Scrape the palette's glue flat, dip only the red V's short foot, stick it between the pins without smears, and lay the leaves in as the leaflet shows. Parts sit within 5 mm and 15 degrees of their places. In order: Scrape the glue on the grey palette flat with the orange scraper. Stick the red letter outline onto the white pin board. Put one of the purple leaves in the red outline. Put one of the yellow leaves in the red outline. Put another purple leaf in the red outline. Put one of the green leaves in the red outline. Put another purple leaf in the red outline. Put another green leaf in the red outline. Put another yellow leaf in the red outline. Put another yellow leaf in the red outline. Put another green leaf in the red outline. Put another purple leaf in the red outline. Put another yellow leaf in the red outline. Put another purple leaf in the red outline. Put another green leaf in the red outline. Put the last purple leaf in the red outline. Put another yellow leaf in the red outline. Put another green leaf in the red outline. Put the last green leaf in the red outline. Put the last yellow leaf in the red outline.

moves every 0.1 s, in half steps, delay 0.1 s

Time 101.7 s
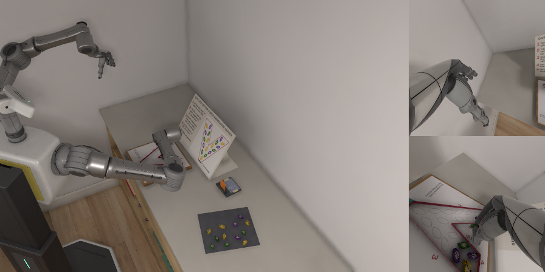C543 R450875622500600500460500592001t518539622i519564624m507547574r489545566e469809515 L378768654500600500472500404104t509510633i525388635m506387635r489387631e284730621

R484510522502492500500
R494502506502498500500
hold
hold
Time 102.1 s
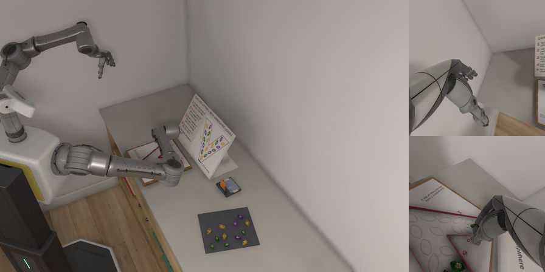C543 R447877626499600500455500589001t518539622i519564624m507547574r489545566e468811518 L378768654500600500472500404104t509510633i525388635m506387635r489387631e284730621

R496502496500498500500
R494510494
R494516496
R496518498
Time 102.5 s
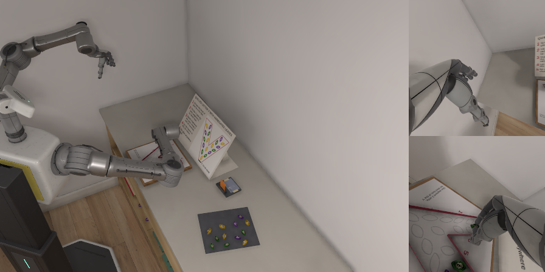C543 R446879625499600500455500589001t518539622i519564624m507547574r489545566e467812518 L378768654500600500472500404104t509510633i525388635m506387635r489387631e284730621

R498514498
R498510498
hold
hold
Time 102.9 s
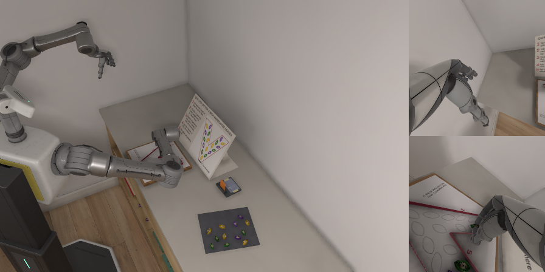C543 R446882625499600500455500589001t518539622i519564624m507547574r489545566e467813518 L378768654500600500472500404104t509510633i525388635m506387635r489387631e284730621

hold
Rt500502500i500498499
R498494498t500499500i500499500
R498490498i500501500
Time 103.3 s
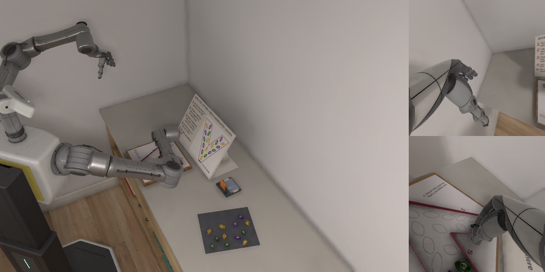C543 R446882625499600500455500589001t518538623i519564624m507547574r489545566e467813518 L378768654500600500472500404104t509510633i525388635m506387635r489387631e284730621

R496486498
R496478498t500499500i500502500
R500470496t500498500i500502500m500500501r500500501
R508472478498498500500t499495500i499505500m500500503r500499503
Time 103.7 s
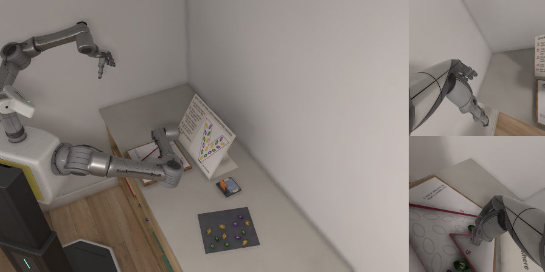C543 R446878625499600500455499589003t517537622i519565624m507547574r489545566e468811517 L378768654500600500472500404104t509510633i525388635m506387635r489387631e284730621

R519480454496494502500t499492500i499508500m500500504r500499504
R533490429494492504500t498490500i498509500m499500504r500499504
R542494413492490504500t499493500
R546498403490490504500m500500502
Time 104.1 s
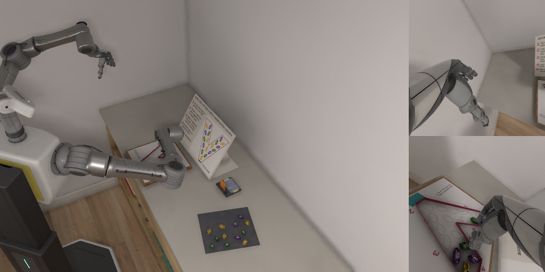C543 R453876612498600497450502587017t516527622i517575624m507547579r489543571e472804508 L378768654500600500472500404104t509510633i525388635m506387635r489387631e284730621

R546500401492490504500i500501499m500500501
R546502401492490502500
R546502401492488500500
R546502401492488500500
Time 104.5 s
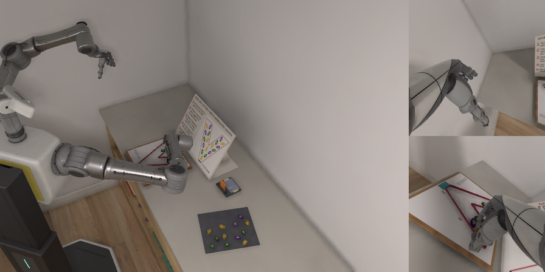C543 R463876592498600491444506582019t516526622i517576623m507547580r489543571e475795495 L378768654500600500472500404104t509510633i525388635m506387635r489387631e284730621

R546502401492488502500
R546502401492488500500
R546502401492488500500
R546502401494488498500
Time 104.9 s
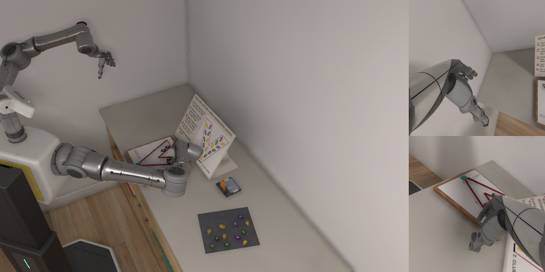C543 R473877572499599487437510577019t516526622i517576623m507547580r489543571e475786484 L378768654500600500472500404104t509510633i525388635m506387635r489387631e284730621

R546502399494488498500e499458470
R546502399494488498500e497458470
R546500401494488498500
R546500399496486496500
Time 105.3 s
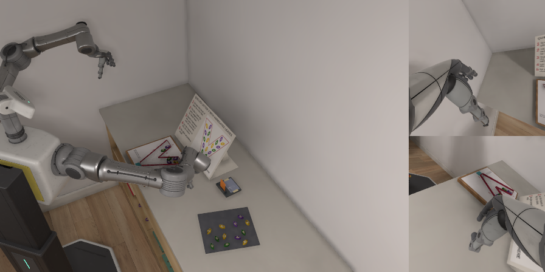C543 R484878551502599484431513571019t516526622i517576623m507547580r489543571e474777477 L378767654500600500472500404104t509510633i525388635m506387635r489387631e284730621

R544502399496486496500
R544502399496486496500
R544500401498486496500
R544500399498486494500
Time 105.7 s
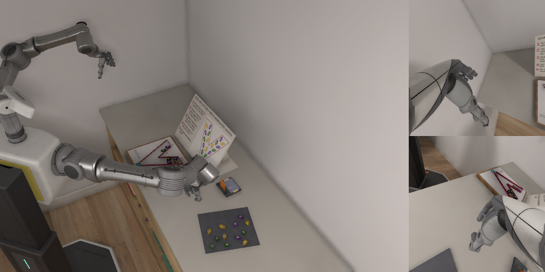C543 R494879530506598483424516563019t516526622i517576623m507547580r489543571e473770471 L378768654500600500472500404104t509510633i525388635m506387635r489387631e284730621

R544500401500486494500
R544500401500486494500
R542502399500486494500
R540502401502486492500
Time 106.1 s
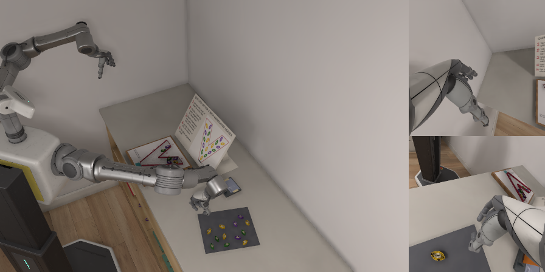C543 R504879510512598485419518556019t516526622i517576623m507547580r489543571e471765468 L378768654500600500472500404104t509510633i525388635m506387635r489387631e284730621

R538502409504486492500e496500488
R529504429502488494500e496510488
R519506450502492496500e498516490
R509506472
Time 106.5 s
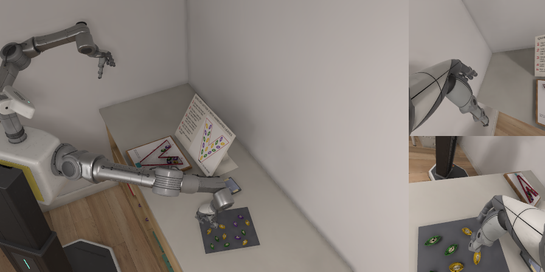C543 R512881495517598490415520549019t516526622i517576623m507547580r489543571e470765465 L378768654500600500472500404104t509510633i525388635m506387635r489387631e284730621

hold
hold
hold
hold
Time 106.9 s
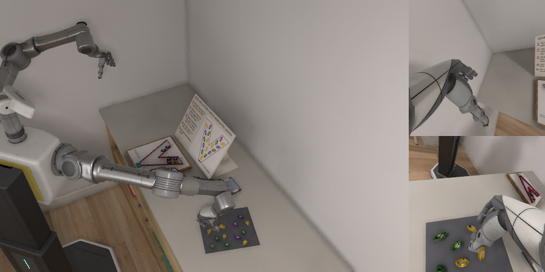C543 R512881494518598490415520549019t516526622i517576623m507547580r489543571e470766465 L378768654500600500472500404104t509510633i525388635m506387635r489387631e284730621

R496514500t500502500i500499500
R496528500500498498500t501505500i501495500
R496532500t501505500
R496522500t501505500i501495500
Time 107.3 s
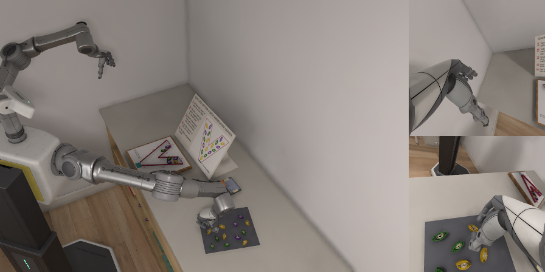C543 R512886494518598490415521548013t516530622i518572623m507547580r489543571e470771464 L378768654500600500472500404104t509510633i525388635m506387635r489387631e284730621

R496510500t501505500i500496500
Rt501505500i500496500
Rt501505500i500496500
Rt501505500i501495500
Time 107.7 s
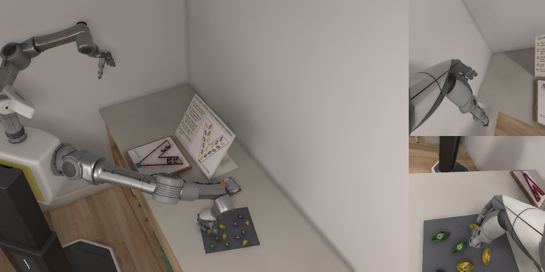C543 R512888494518598490415521548005t517536622i518568624m507547580r489543571e470772464 L378768654500600500472500404104t509510633i525388635m506387635r489387631e284730621

Rt501505500
Rt501505500i500495500
Rt500501500i500499500
R498496498t500503499i500497499m500500499r500500499
R498492498m500500497r500500497
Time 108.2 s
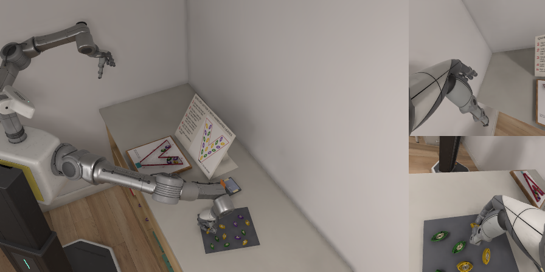C543 R512888494518598490415521548001t518539623i519565624m507547580r489543571e470772464 L378768654500600500472500404104t509510633i525388635m506387635r489387631e284730621

R498488498t500504498i500496498m500500496
R496478498t500504499r500500497
R496468502m500500497r500501498
R486458518500502502500t500504499r500501498
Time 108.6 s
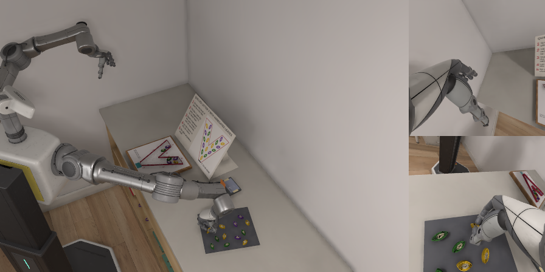C543 R512885494519598490415521548000t518539623i519564624m507547576r489543567e470768464 L378768654500600500472500404104t509510633i525388635m506387635r489387631e284730621

R475454540502504502500
R461460565502508502500
R450470587504512504500
R444480597504514506500
